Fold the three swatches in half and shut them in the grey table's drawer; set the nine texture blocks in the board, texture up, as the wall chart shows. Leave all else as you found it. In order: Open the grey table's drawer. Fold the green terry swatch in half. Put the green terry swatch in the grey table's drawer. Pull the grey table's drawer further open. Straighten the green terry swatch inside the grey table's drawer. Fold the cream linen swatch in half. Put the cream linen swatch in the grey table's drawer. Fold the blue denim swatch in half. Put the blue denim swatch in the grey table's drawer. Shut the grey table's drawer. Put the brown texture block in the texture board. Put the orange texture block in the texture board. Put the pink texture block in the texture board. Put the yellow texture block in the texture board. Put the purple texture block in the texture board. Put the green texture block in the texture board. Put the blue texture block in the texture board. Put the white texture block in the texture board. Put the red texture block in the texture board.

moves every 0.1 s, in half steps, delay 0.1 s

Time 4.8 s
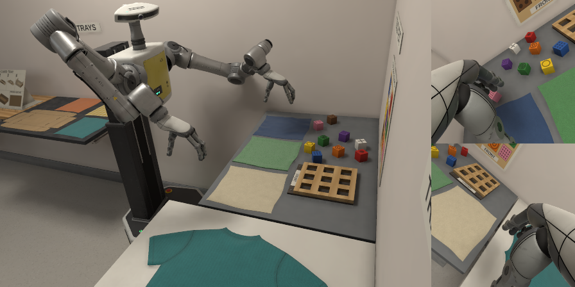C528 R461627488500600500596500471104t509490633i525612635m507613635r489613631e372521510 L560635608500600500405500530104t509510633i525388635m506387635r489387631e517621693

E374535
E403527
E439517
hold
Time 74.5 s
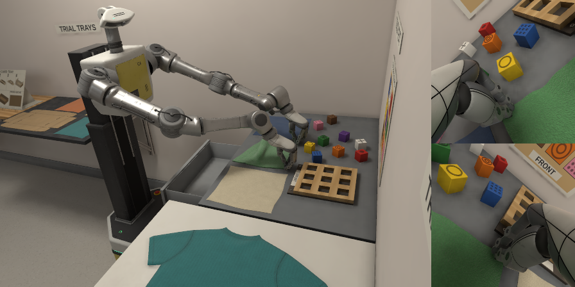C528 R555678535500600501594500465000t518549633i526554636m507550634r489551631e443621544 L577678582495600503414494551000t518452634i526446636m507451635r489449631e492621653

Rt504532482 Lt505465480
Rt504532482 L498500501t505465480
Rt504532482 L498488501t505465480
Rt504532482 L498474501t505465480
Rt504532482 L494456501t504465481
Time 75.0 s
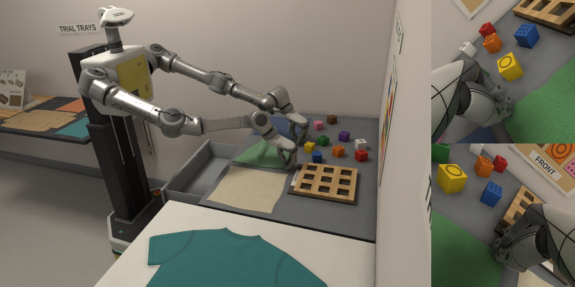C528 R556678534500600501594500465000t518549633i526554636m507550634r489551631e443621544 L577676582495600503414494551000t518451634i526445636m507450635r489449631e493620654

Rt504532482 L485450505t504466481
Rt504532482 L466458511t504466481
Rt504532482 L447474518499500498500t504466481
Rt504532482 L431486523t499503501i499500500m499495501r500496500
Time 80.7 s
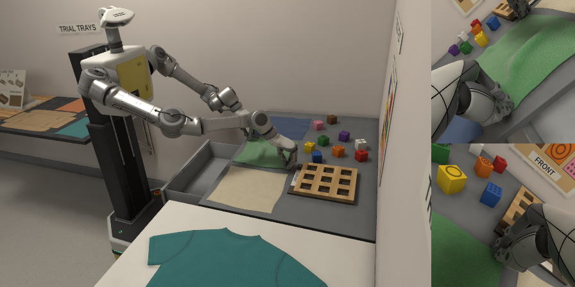C528 R555677534500600501594500465000t518549632i525556636m506551634r489554631e443621543 L522677603500600500414500551000t519448632i526441637m506456631r489446631e476651698

R489462505t497484502i501512500m500511501r500514500 L503464497t497519502i500489500m501478505r500486500
R476466511i500509500m500511501 L512464492i500492500m500485503
R464474517499500498500t499495500 L523472487m500493500
R453484522 L536482482
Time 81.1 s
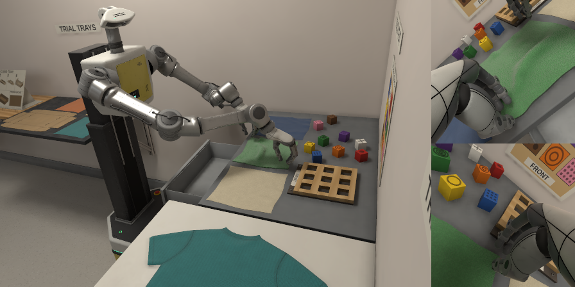C528 R553671536500600500594500465018t516533634i525568636m507567635r489569631e440621538 L524671602500600500414500551019t516466634i525431636m507432636r489432631e478649697

R445492525m500501500 L544492480m500499500
R444496528 L547494478
R444496528 L547496478499498498500
R448496526500500500500e470522478 L544494480
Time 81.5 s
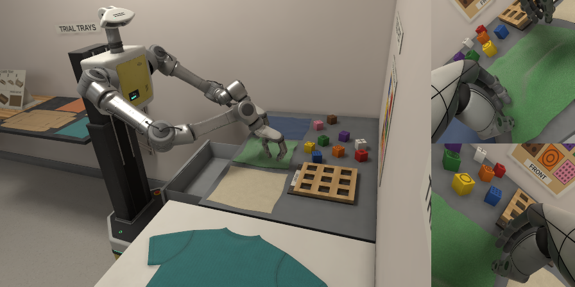C528 R542669541502600500594498465020t516532634i525568636m507569635r489569631e432629531 L533669598499600501414499551020t516467634i525431636m507431635r489431631e482645691

R453496522 L538496483499500498500
R460498518 L533496485
R468498517 L525498488
R475498513 L518496492
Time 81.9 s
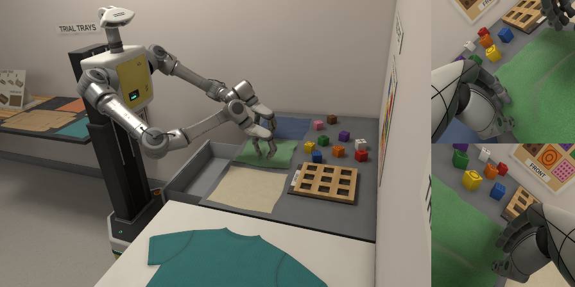C528 R533668545502600499593498465020t516532634i525568636m507569635r489569631e425634527 L542669594500600500414500551020t516467634i525431636m507431635r489431631e485642686

R482498508500498500500 L511498495499500498500
L505498498
hold
hold
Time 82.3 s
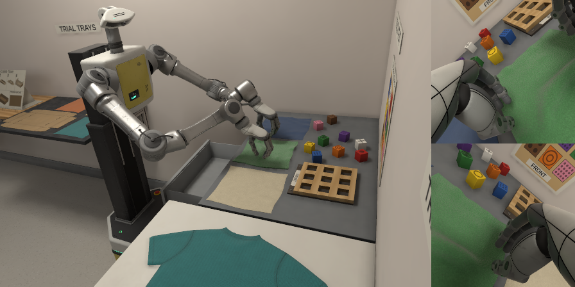C528 R531668546502600499594498465020t516532634i525568636m507569635r489569631e423636525 L544669593500600500414500551020t516467634i525431636m507431635r489431631e486641685

hold
R497502503 L501502497
R494508507500498500500 L504506494499500498500
R493514508 L507510490
R493518508500496500500 L508514488499500498500
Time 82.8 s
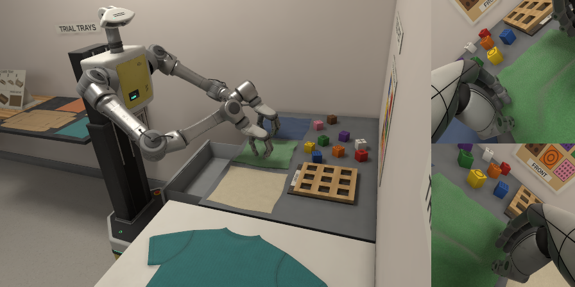C528 R530670547502600499594498466020t516532634i525568636m507569635r489569631e423637526 L545670592501600500414501551020t516467634i525431636m507431635r489431631e486641683

R493520508 L508518490
R494522505501498502500 L506520493
R497520503 L503520497
R498516501 L499518498497500499500e499502498
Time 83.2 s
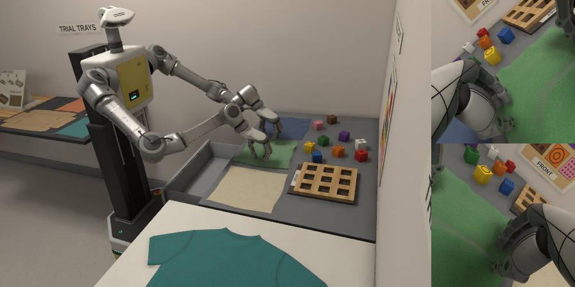C528 R529674548501600500595499468020t516532634i525568636m507569635r489569631e422638526 L547673590501600500414501551020t516467634i525431636m507431635r489431631e485641682

R498510501 L497512499
R498506501 L498508501
R498502501
hold
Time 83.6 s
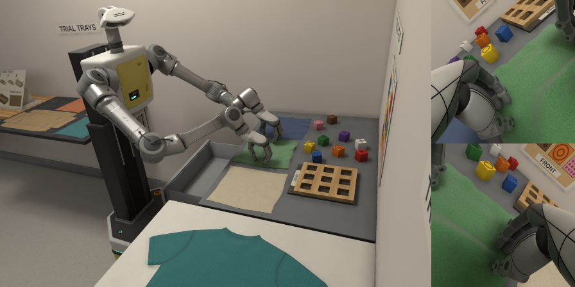C528 R529677548501600500595499468020t516532634i525568636m507569635r489569631e421639527 L547676590502600498414502551020t516467634i525431636m507431635r489431631e485642682

hold
R498500501
R498502501 L498504501
R498504501 L498508501
L498510501
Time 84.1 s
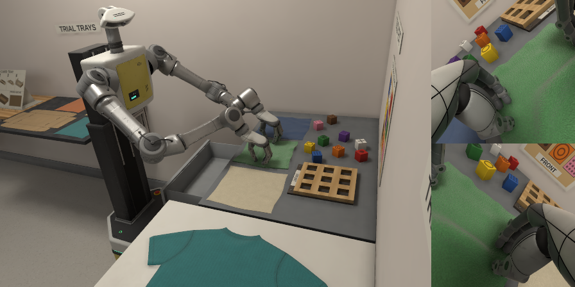C528 R529677548501600500595499468020t516532634i525568636m507569635r489569631e421640527 L547677590502600498414502551020t516467634i525431636m507431635r489431631e485642682

L498510501
R498502501i500501500 L498508501i499500500
hold
R498504501 L498506501t500500501
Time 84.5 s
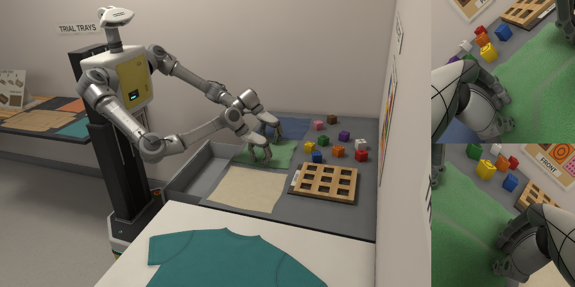C528 R529678548501600500595499468020t516533634i525569635m507569635r489569631e421640527 L547678590502600498414503551020t516468634i525431636m507431635r489431631e484643682

hold
Rt500499501
hold
Lt500501500i500499499
hold
Rt500502500i500499500m500498500r500499500 Lt500497500i500502500m500502500r500501500
Rt501505500i500495500m500495500r500496500 Lt501494500m500505500r500504500
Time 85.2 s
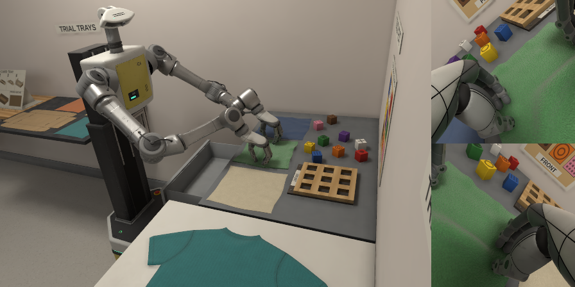C528 R529678548501600500595499468020t516533635i525569635m507569635r489569631e421640528 L547678590502600498414502551020t516467635i525431635m507431635r489431631e484643682

Rt501506500 Li500503501
Rt501507500i500494500m500495500r500496500 Lt500497499i500505500m500506500r500504500
Rt501503499i500494500m500494500r500496500 Li500506500m500506500r500504500
Ri500493500m500494500r500496500 Li500507499m500506499r500504500
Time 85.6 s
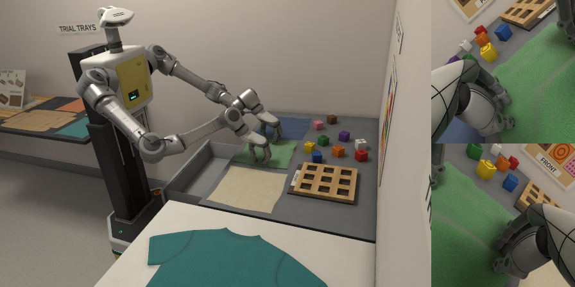C528 R529677548501600500595499468014t516534636i525564636m507565636r489565631e421640528 L547677590502600498414502551016t516467635i525434636m507435636r489436631e484643682

Ri500492499m500493499r500496500 Li500507499m500502499r500504500
Ri500491499m500493499r500496500 Lt500497500i500507500r500504500
Ri500492499m500493499r500495500 Li500506499r500504500
Ri499492498m500493499r500495500 Li500508499r500504500
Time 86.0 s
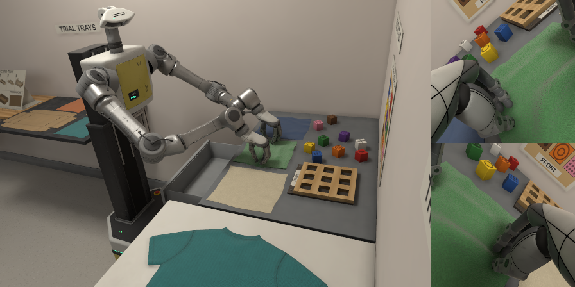C528 R530677548501600500595499468009t516534635i526559637m507560636r489560631e421640528 L547677590502600498414503551013t516467635i525439636m507436636r489440631e484643682

Rt501508498i498494498m499496498r500495500 Li499508498r500504500
R498504501500500500500t502522493i497489496m499492496r500495500 Lt501495499r500504500
Rt504535485i495482492m499489494 Lt502481495i498508497m499505498
Rt505538482i494480490m499488494 Lt504468488i497512494m499510496
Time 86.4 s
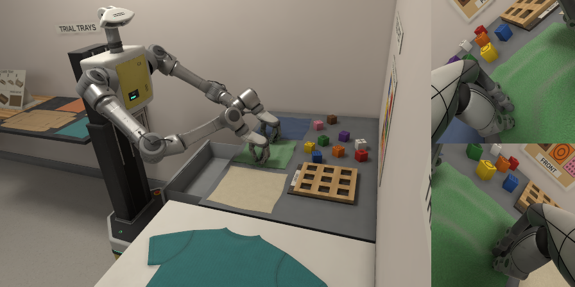C528 R530678548502600500595498468002t516537634i525552635m507557636r489554631e421640528 L547677590502600498414502551008t516467635i525448635m507436636r489445631e484643682

Rt505537482i494480490m499487494 Lt505460481i496516491m499512495r500501500
Rt505538482 Lt504466483i495516492m500509496r500501500
Rt505538482m499486493 Lt504468483i495517491
Rt505538482m498485493 Lt504469484i495519491m500507497r500502500
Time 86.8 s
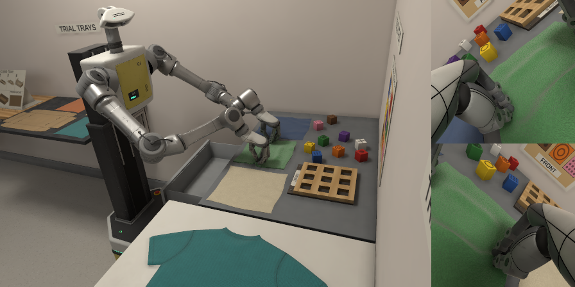C528 R529678548502600500595498468000t517539634i525551635m507557636r489552631e421640528 L547678590502600499414502551000t518455632i525448635m506443633r489447631e484643682

Rt505538481i494480489 Lt504469483m499508496
Rt505539481 Lt504468483i494520490
Rt505539481 Lt504468483
Rt505538481 Lt504468484m500508497
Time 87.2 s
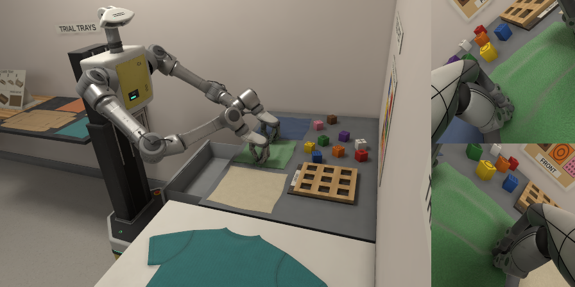C528 R530677548502600500595498468000t517539634i525552635m508557637r489552631e421640528 L547678590502600498414502551000t518454632i526448635m505444633r489449631e484643682

Rt505538481 Lt504468484
R497504499t505538481 Lt504468483
Rt505538481 Lt504467483i493521489m500508496
Rt505538481 Lt504467483
Rt505538481 Lt504467482
Rt505538481 Lt504467482m500509496
Rt505538481 Lt504467482
Rt505538481 Lt504467482
Rt505538481 Lt504467482
Rt505538481 Lt504467482
Rt505538481 Lt504467482
Rt505537482i494479489 L498504501t504468483i493521489r500499500
R497496499t503526489i497489494m498493495r500506501 L498498501t502479491i496511495m500501498r500494501
R496488500t499504497i500508500m499508498r500512501 L498490501t498503499i500493500m501489501r500485501
R496484500t498487500i501521500m499520500r500522500 L498484501t497519501i502478501m501480501r500482500
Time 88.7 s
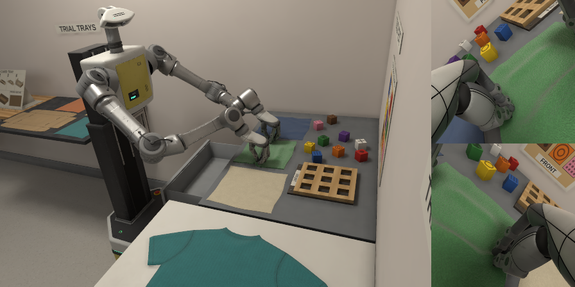C528 R529677548502600500595498468000t517539634i525552635m507557636r489553631e421640527 L547677590502600499414502551000t518454633i525447635m506445634r489447631e484643682

R498484501t497483501i499518500m500518500r500518500 L496484502t496522501i502480501m500482502r500481500
R498488501i499517500r500512499 L496488502t497516501i500485500m500490501r500488499
R498492501t499495500i499507500 Lt499506500
Ri500502500 Lt500501500m500499500r500499500
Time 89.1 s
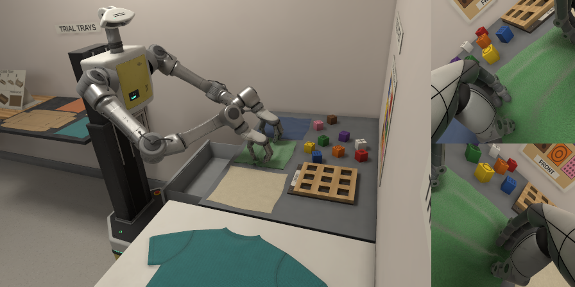C528 R529675548501600500595499468033t515526634i525574635m507576635r489575632e422639527 L547675590502600499414502551032t515474634i526426636m506425635r489425632e485642682

L497496499
L497496499
hold
hold
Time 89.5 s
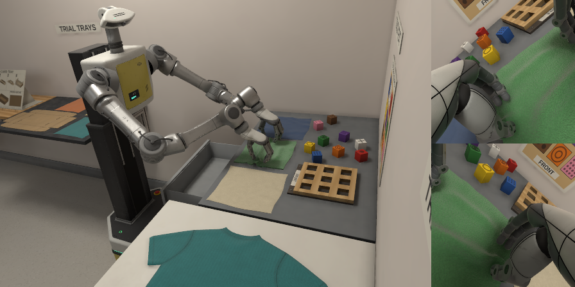C528 R529674548501600500595499468035t514525634i525576635m507576635r489577631e422639527 L547675590502600498414502551034t514475634i525424636m507424635r489424632e485642682

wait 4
R498500501 L498502501
R496506500 L499506503
R496512500 L497510503
R495514498 L498514505502500499500
R495512498500498500500 L498514505
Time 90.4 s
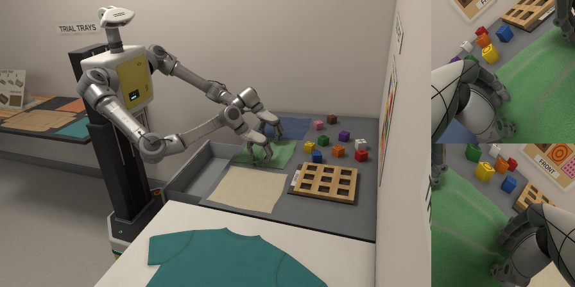C528 R529676548501600500595499468035t514525634i525576635m507576635r489577631e421640527 L547676590502600498414502551034t514475634i525424636m507424635r489424632e485642682

R495508498 L498514505
L498514505
R497504499m500499500 L499512507501500502500i499500500
hold
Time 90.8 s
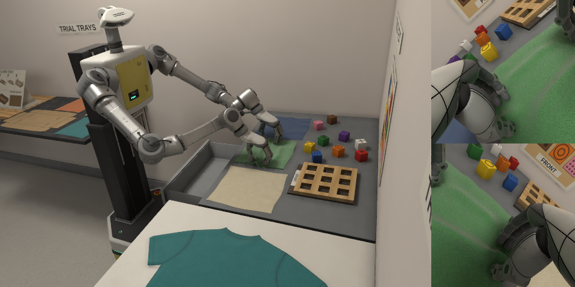C528 R528678548502600500595498469034t515526634i525576635m507577635r489577631e420640527 L547678591502600499414503551034t515474634i525424636m507424635r489424632e484643683

R498504501t500499501 L501510506t500501501
R497504499 L501508506
hold
Rm500499501 L499508507
Ri499499501 Li500501500
L500508504t500502500i500502499
Rt500498500
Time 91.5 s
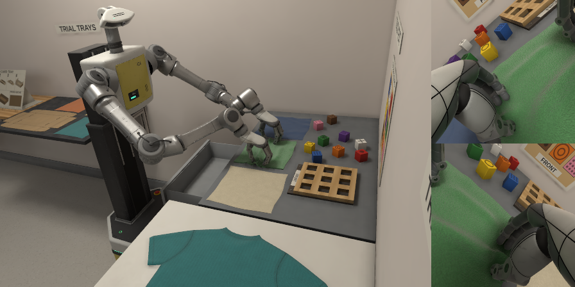C528 R528678548502600500595498469034t515526634i525576636m507576636r489577631e420640527 L547678591502600499414502551034t515473634i525423636m507423636r489424632e484643683

Lt500503500
Rt501504500i500494499m500495499r500497500 Lt500497500i500503500m500504500r500504500
R498506501498500501500i500492499m500494499r500496500 Lt501496500m500505500r500505500
Rt501505500m500494499r500496500 Li500504500m500505500r500506500
Rt501506500i500493500m500495500r500496500 Lt501495500i500504500m500506499r500506500
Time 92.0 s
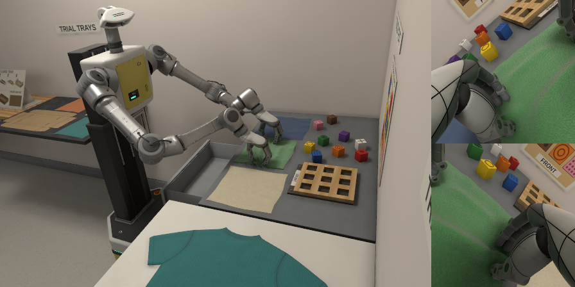C528 R528678548502600499595498469028t515526635i525570636m507571635r489573631e420640527 L547677591502600499414502551031t515473634i525426635m507425636r489429632e484643683

Rt501504500i500494500m500495500r500496500 Li500504500m499501499r500506500
Rt500502499i500493499m500495500r500496500 Lt500499500i500504500r500506500
Ri500491499m500494500r500496500 L500508504i500505500r500506500
Rm500494500r500496500 Li500505500r500506500
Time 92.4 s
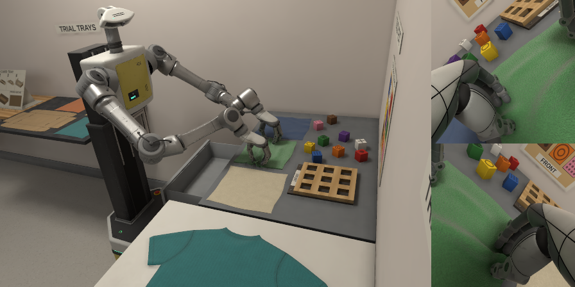C528 R528678548502600499595498469024t515526634i525566636m507566636r489568631e421640527 L547678591502600499414502551029t515472634i525429636m506426635r489437632e484643683

Ri499498499m500494499r500496500 Li500506500r500506500
R496506500500500500500m500493499r500496500 Li500507500r500506500
Rm500493499r500496500 Lt501490498i499507498m500502500r500494500
Rr500496500 Lt503475493i498515494m500506498r500493500
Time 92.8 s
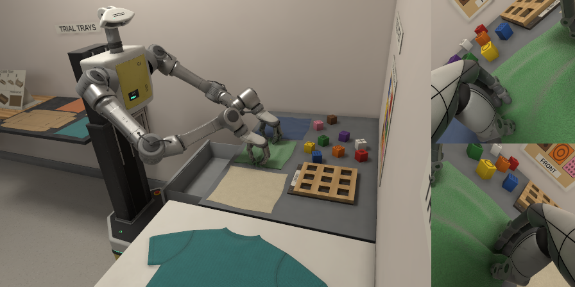C528 R528678548502600499595498469020t515527634i525565636m507561636r489563631e420640527 L547677591502600499414502551028t515473634i526431637m506426635r489443632e484643683

Rr500496500 Lt504463486i497522491m500510497
Rt501516497i499492498m499495498r500494500 Lt503468486i497519492m500510497
Rt503530491i498484494m499491495 Lt502476488i497516493m500508498r500501500
Rt505539484i497479491m499488493r500496500 Lt502476488i497517493m500506498r500502500
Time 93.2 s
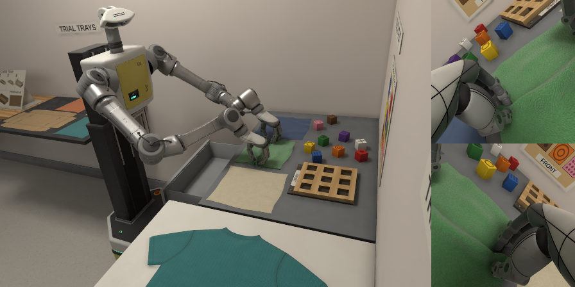C528 R528678548502600499595498469010t516533633i524561635m506558635r489557631e420640527 L547678591502600499414502551003t518455631i525439634m506434633r489436632e484643683

Rt503532486m499488495r500497500 Lt502476488i497518493m500506498r500503500
Rt503529487m499487495 Lt502475488i497519493m500507498
Rt503530486i498484493r500498500 Lt502474487i497520492r500502500
Rt503531486i498483493m500486494r500498500 Lt503473487m500507498r500502500
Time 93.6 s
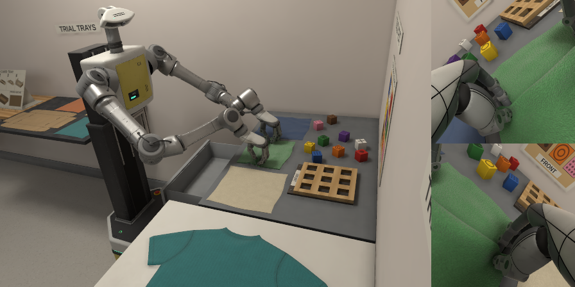C528 R528678548502600499595498469002t517539632i523557633m505557636r489554631e420641527 L547678591502600499414502551002t518455631i523439635m507436633r489439632e484643683

Rt503531485i498482492m501485493r500498500 Lt503473487i499521491r500502500
Rt504532485 Lt503473487i502522491
R498504501t504533485i497481492m499485493 Lt503473486m500506498r500501500
Rt504534485 Lt503473486i501523490r500501500
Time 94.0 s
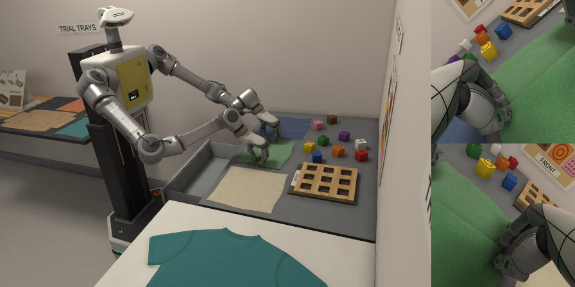C528 R528678547502600499595498469002t517538633i525555634m510557636r489552631e420640527 L547678591502600499414502551001t518454631i524438635m507436633r489441632e484643683

Rt504534484m495484493 Lt503472486m499508497r500502500
Rt504536484i494483492 Lt503472486i493522490
Rt504536484 Lt503472486
Rt505537483i494483491 Lt503472486m500509497r500501499
Rt505537483i494482491 Lt503472486
Rt505537483 Lt503472485i494523490r500501500
Rt505537483 Lt503471485m499510496r500501500
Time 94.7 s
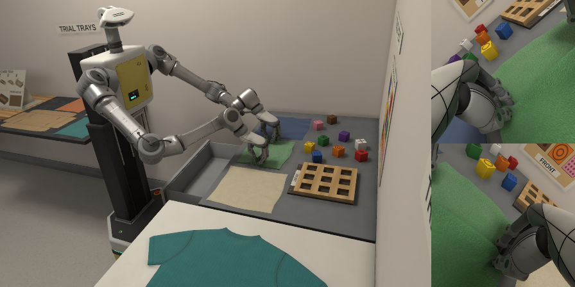C528 R528677547502600499595498468001t516537633i525554635m510556637r489551631e420640527 L547678591502600499414502551000t518454632i527439636m507436634r489443631e484643683

Rt505537483 Lt503471485i495524489
Rt505538483 Lt503470485r500501500
Rt505538483 Lt503470485i497525489
Rt505538483i494481491m496484492 Lt503470485
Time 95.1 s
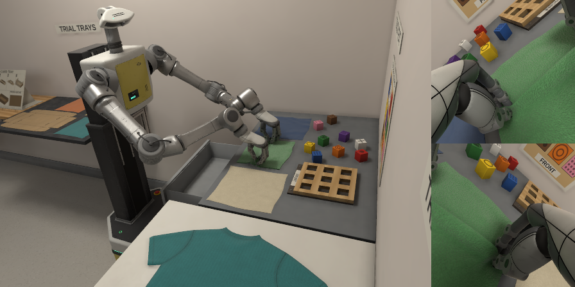C528 R528677547502600499595498468001t516537634i526554635m510556637r489551631e420640527 L546678591502600499414502551000t518454632i524439636m506438634r489444631e484643683

R499504503t505538482 L502504504t503470484m500509496r500501500
R498500501t505538482i494480490 L500500504t503470484i495526488
R497494497t505538482 L500494504t503470484
R497486497t505538482 L499488503t503470484m499509496
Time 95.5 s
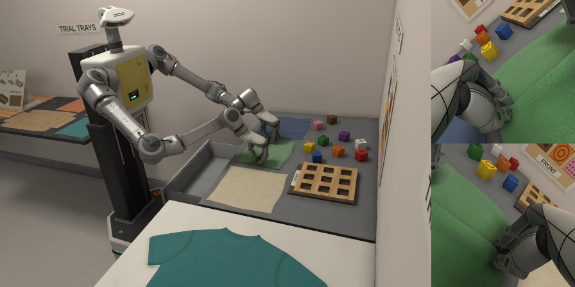C528 R529677548502600499595498469001t516537634i525555636m503555637r489551631e420640527 L547677592501600499414502551000t518454632i527440636m507438634r489445631e484643683

R497478499t505538482m502485492 L498480501t504470484
R496472502t505538482 L496472502t503470484i493525489
R497470503t505538482 L496470502t503470484m500509496
R499470503t505538482 L498470501t504469484r500501500
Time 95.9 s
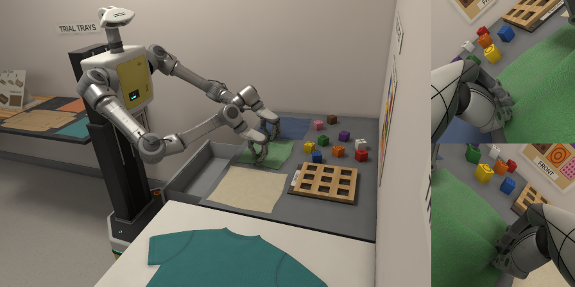C528 R528673548502600499595498469001t516538634i525555636m505555637r489551631e421639526 L547673592501600499414502551000t518454632i527440637m506439634r489445631e485642683

R498470501t505538482 L498470501t504468484m500509496
R497472499503500501500t505538482 L497470499t504468483i493525488r500501500
R496472500t505538482 L496472500503498501500t504468483i493526488m500510495r500501500
R496472502t505538481i495479489 L496472500t504468483
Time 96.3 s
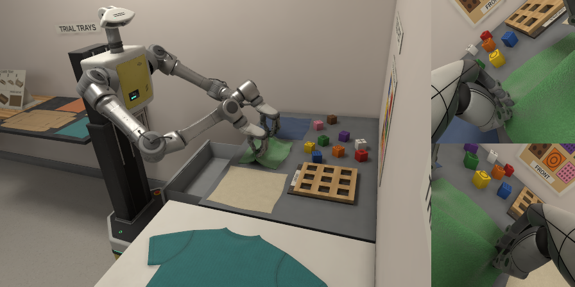C528 R528667548501600500595499469001t516538634i525555636m505555637r489551631e422637525 L547667592501600500414501550000t518454633i527440637m506439635r489446631e487639683

R496472502t505538481 L494472501t504468483i493527488
R494472501t505538482 L494470501t504468483
R494470501t505538482 L494470501t504468483
R494470501t505538482 L494472501t504467482r500501500
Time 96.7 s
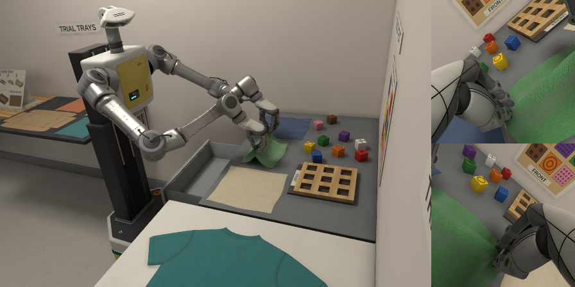C528 R528662548501600500595499469001t516538634i524555636m505555637r489551631e423635524 L546662592501600500413501550000t518454633i526440637m507439635r489447631e488637682

R494472501501500502500t505538481 L494474501t504467482
R491474500t505538481 L494472501501500502500t504467482
R491474500t505538481 L491472500t504467482
R489474501t505538482 L489474501t504467482
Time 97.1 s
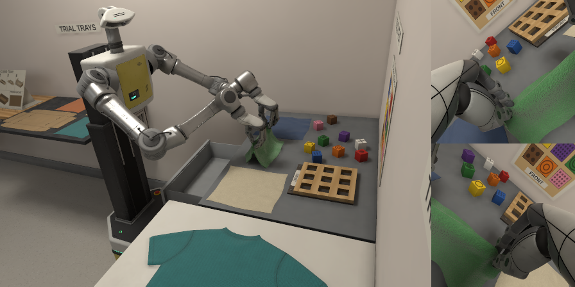C528 R527656548501600501595500469001t516538634i524555635m505555637r489551631e424633523 L545656592500600500413500550000t518454633i526440637m507439635r489448631e489635682

R487476501t505538482e503488492 L487476501t504467482
R483478501501500502500t505538481 L486478502t504467482
R481480502t505538481 L481480502t504467482
R481482502t505538481 L479482503t504467482
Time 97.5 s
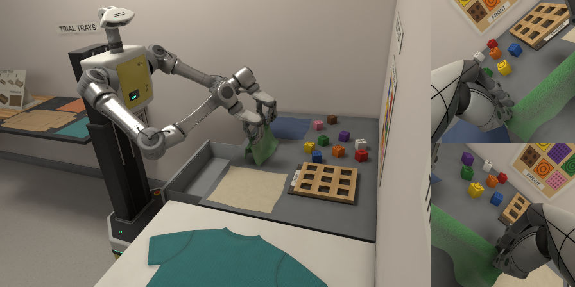C528 R524652548500600501595500469001t516538634i524555636m505555637r489551631e423632522 L543652592500600500413500550000t518454633i526440637m507439635r489448631e490634682

R479484503t505538481 L479484503t504467482
R477486502t505538481 L477486502t504467482e503494503
R475486503t505538481 L475488503t504467482
R473488504t505538481 L473488504t504467482
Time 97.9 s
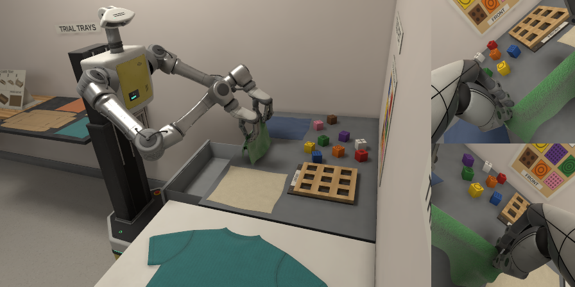C528 R520649549500600501595500469001t516538634i524555635m505555637r489551631e422632520 L538649592500600500413500550000t518454633i526440637m507439635r489448631e490634682

R473490504t505538481 L473490504501500502500t504467482
R475490503t505538481 L474490501t504467482
R479490503t505538481 L478492501t504467482
R483492501t505538481 L483492501t504467482
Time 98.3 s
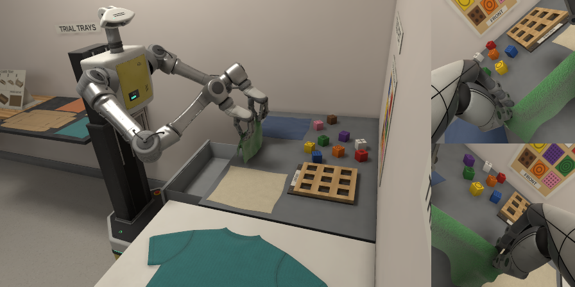C528 R515647549500600501595500469001t516538634i524555635m505555637r489551631e420633518 L533647593500600501413500550000t518454633i526440637m507439635r489448631e490634683

R486494502t505538481 L486492502t504467482
R489496501t505538481 L489494501t504467482
R492496502t505538481 L492496502t504467482
Rt505538481 Lt504467482
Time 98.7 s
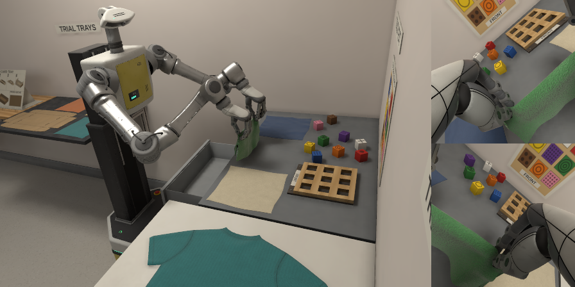C528 R513646550500600501595500469001t516538634i524555635m505555637r489551631e418633517 L531646593500600501413499550000t518454633i526440637m507439635r489448631e490635683

Rt505538481 Lt504467482
Rt505538481 Lt504467482
Rt505538481 Lt504467482
Rt505538481 Lt504467482
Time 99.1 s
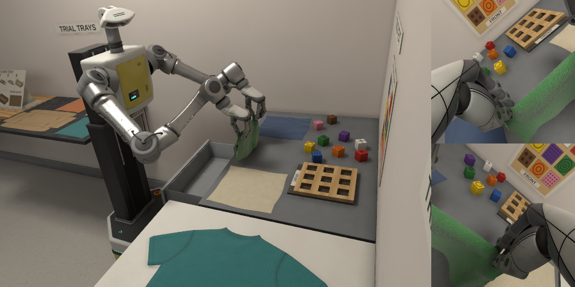C528 R512646550500600501595500469001t516538634i524555635m505555637r489551631e418633517 L531646593500600501413499550000t518454633i526440637m507439635r489448631e490635683

Rt505538481 Lt504467482
Rt505538481 Lt504467482
Rt505538481 Lt504467482
Rt505538481 Lt504467482
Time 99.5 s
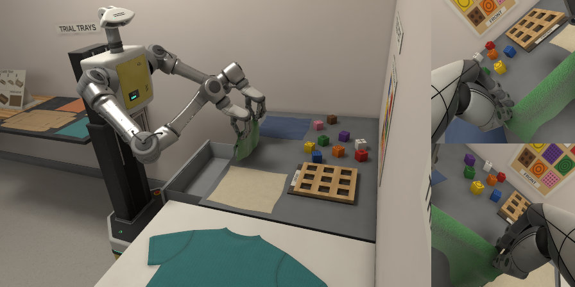C528 R512646550500600501595500469001t516538634i524555635m505555637r489551631e418633517 L531646593500600501413499550000t518454633i526440637m507439635r489448631e490635683

Rt505538481 Lt504467482
Rt505538481 Lt504467482
Rt505538481 Lt504467482
Rt505538481 Lt504467482
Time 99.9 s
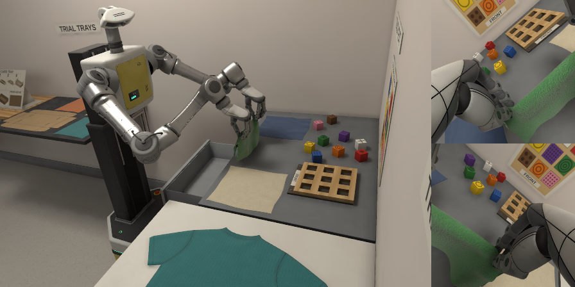C528 R512646550500600501595500469001t516538634i524555635m505555637r489551631e418633517 L531646593500600501413499550000t518454633i526440637m507439635r489448631e490635683

Rt505538481 Lt504467482
Rt505538481 Lt504467482 B495496500
Rt505538481 Lt504467482 B485487500
Rt505538481 Lt504467482 B474476500
Rt505538481 Lt504467482 B468470500
